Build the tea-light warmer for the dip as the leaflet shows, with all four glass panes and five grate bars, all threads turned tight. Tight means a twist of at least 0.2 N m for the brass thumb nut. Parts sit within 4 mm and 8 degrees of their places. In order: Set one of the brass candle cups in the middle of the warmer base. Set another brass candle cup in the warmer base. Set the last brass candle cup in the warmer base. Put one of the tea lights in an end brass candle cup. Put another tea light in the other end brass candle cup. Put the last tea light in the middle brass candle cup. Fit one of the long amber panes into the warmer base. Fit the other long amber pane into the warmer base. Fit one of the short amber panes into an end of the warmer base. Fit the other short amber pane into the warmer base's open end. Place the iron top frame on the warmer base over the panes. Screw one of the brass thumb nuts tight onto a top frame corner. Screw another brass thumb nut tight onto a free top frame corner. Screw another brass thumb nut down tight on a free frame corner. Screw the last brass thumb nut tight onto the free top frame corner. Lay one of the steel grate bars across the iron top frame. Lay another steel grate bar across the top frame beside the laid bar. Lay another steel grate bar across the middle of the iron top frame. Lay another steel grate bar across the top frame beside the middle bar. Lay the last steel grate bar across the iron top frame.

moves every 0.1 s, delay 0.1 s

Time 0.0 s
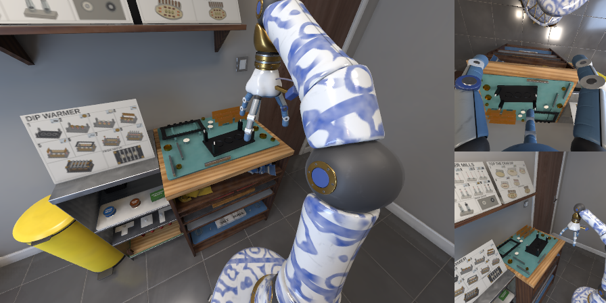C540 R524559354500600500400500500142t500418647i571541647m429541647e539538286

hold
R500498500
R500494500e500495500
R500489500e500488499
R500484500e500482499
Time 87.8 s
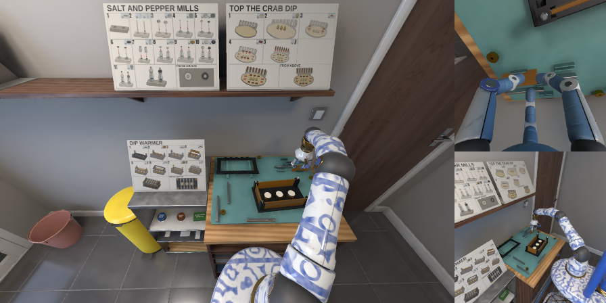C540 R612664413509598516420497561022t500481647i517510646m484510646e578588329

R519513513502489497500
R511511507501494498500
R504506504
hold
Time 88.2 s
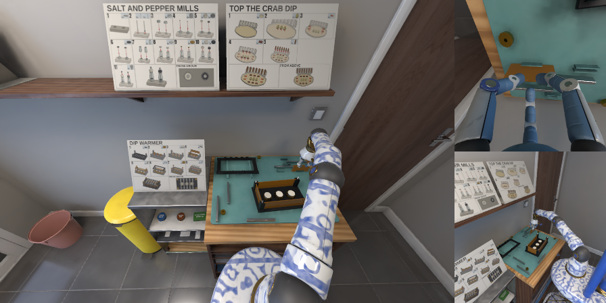C540 R619668417510598519413499549022t500481647i517510646m484510646e580597332

hold
hold
R501505501500499500500
R502511501
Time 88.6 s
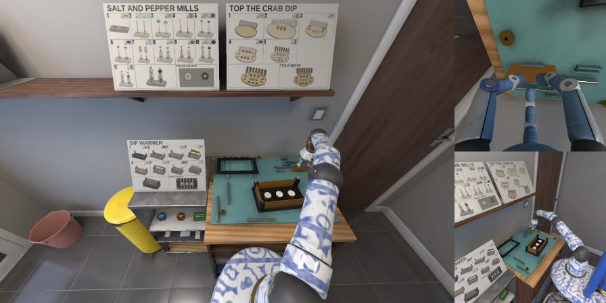C540 R619669417510598519413500549022t500481647i517510646m484510646e580598332

R501515501500499501500
R501514501
R500508500
R500503500
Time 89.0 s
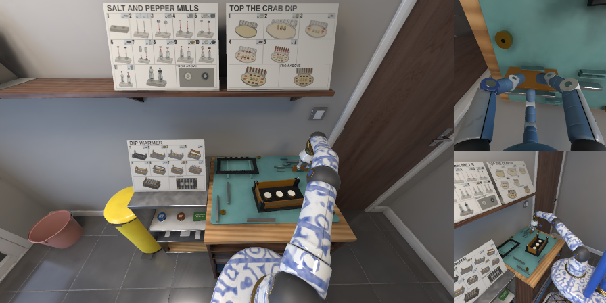C540 R620675418509598519412499548022t500481647i517510646m484510646e580602333

hold
hold
Rt500503500i498499500m502499500
Rt500505500i496498500m503498500
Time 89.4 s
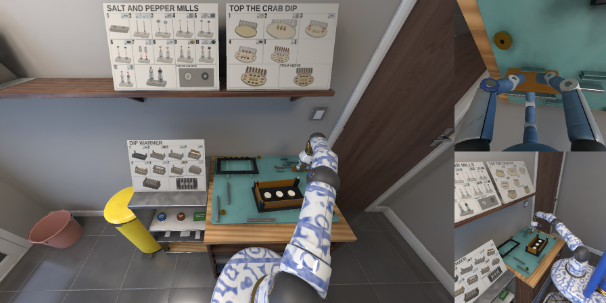C540 R620675418509598519412499548022t500481647i517510646m484510646e580603333

Rt500505500m503498500
Rt500505500i496498500m504498500
Rt500505500i496498500m504498500
Rt500505500i496498500m504498500
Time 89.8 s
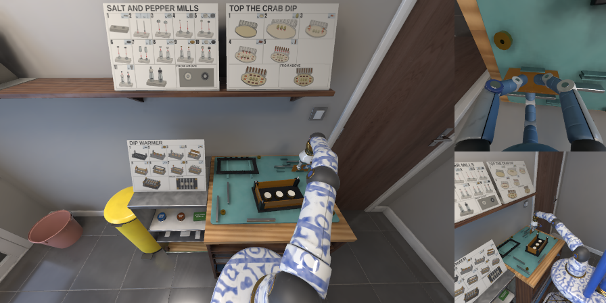C540 R620675418509598519412499548011t500488647i512507646m488507646e580603333

Rt500505500i496498500m504497500
Rt500505500i496498500m500499500
Rt500506499i496497500
Rt500505499i496497500m500500499
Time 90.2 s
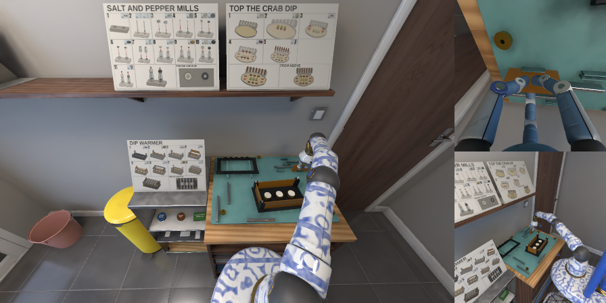C540 R620675418509598519412499548005t500491647i509505647m488507647e580603333

Ri495497500
Rt500505497i495497496m507495496
Rt500512493i486492490m517490491
Rt500519488i479487482m524486484
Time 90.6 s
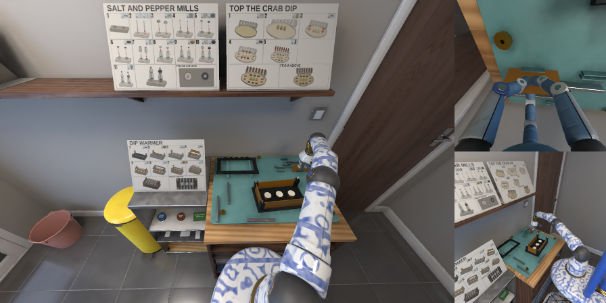C540 R620675418509598519412499548003t500493647i507504647m488507647e580603333

Rt500519488i477487482m525486483
Rm524486483
R500497501
R499489501
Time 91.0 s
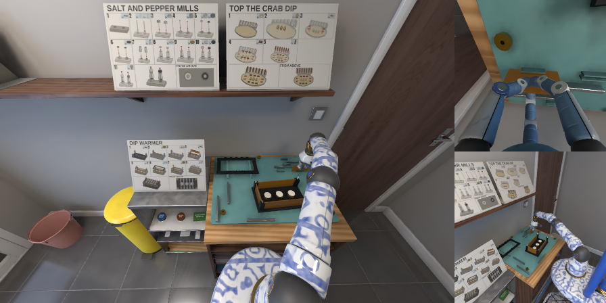C540 R620675418509598519412499548000t500494646i506503646m490506646e580603333

R499479499500502500500
R497474493500507501500
R494474486500513503500
R493478481499517504500
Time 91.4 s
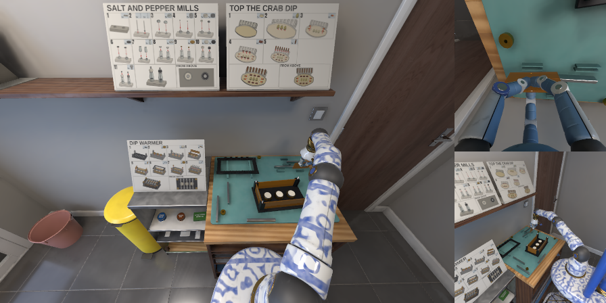C540 R619667416509598518416498554000t500495646i506503646m491507646e580597332

R492483480499519504500
R492488480499519504500
R492489479498519504500
R492490479498519503500
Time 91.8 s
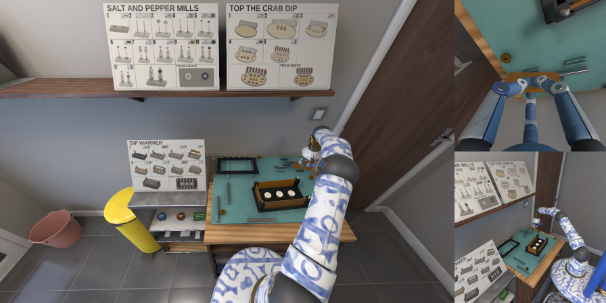C540 R615660407508599515434494575000t500495646i506503646m491507646e579582326

R491491480498519503500
R491492480498519503500
R492492480498519503500
R492491480498519503500
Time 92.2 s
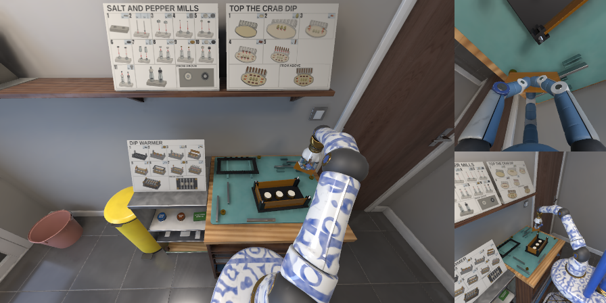C540 R612657399508599510458494590000t500495646i506503646m491507646e576573321

R492491479498519503500
R492492479498519503500
R493492479498519502500
R492491480498520502500
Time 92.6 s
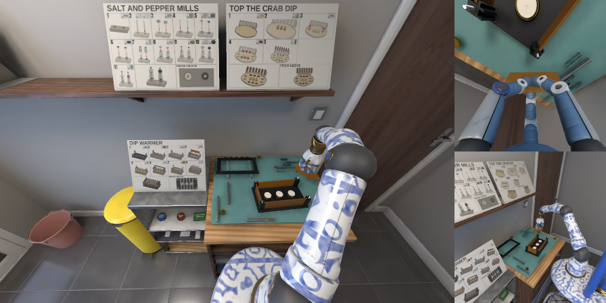C540 R608653390507600507485495599000t500495646i506503646m491507646e572565317

R492491480498520502500
R491492480498519501500
R492494480497519501500
R492496480497519501500
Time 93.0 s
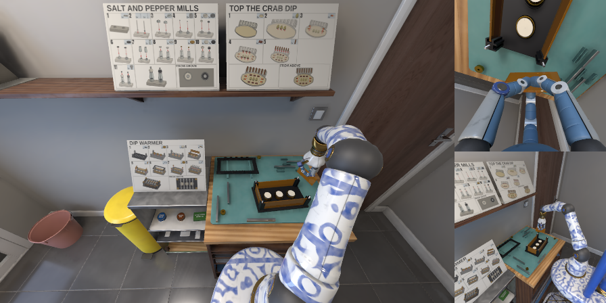C540 R605650381506600502514497599000t500495646i506503646m491507646e568558312

R492500481498518501500
R494506485498514501500
R496511489499510501500t500514492i484491489m516489489
R498509495499505500500t500513492
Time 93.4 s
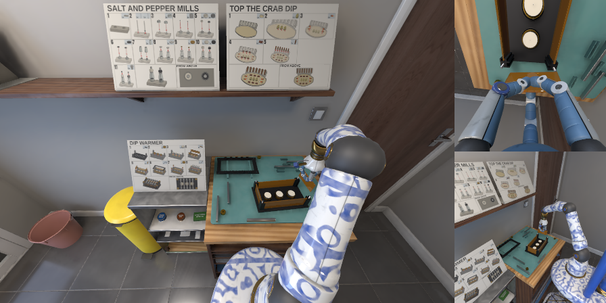C540 R602652373505600498538500592000t500494646i506503646m491507646e564554309

hold
hold
Rt500516491i482490487m518488488
Rt500518489i479489484m521486485
R499500499501503500500t500519488i478488483m522486483
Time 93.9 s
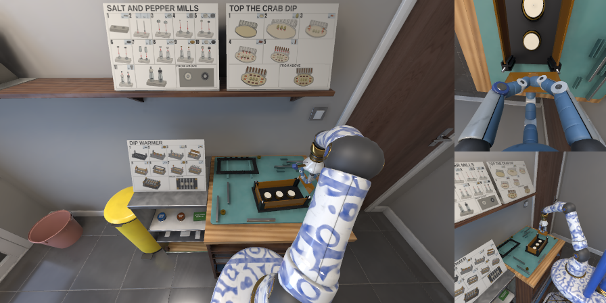C540 R601653373505600498539500592000t500494646i506503646m491506646e564555310

R499501498501506500500
R499503497501506500500
R499504498501505500500m522486484
hold
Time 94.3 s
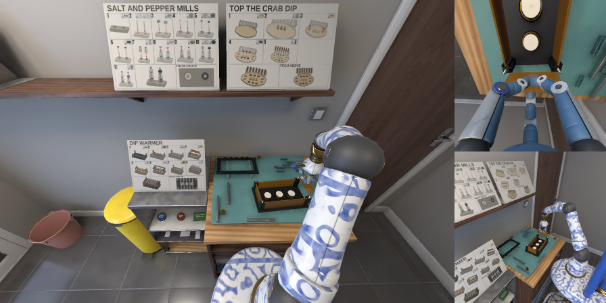C540 R601654372505600498545499589000t500494646i506503646m491506646e564554309

hold
hold
R500501500500501500500
R499502499
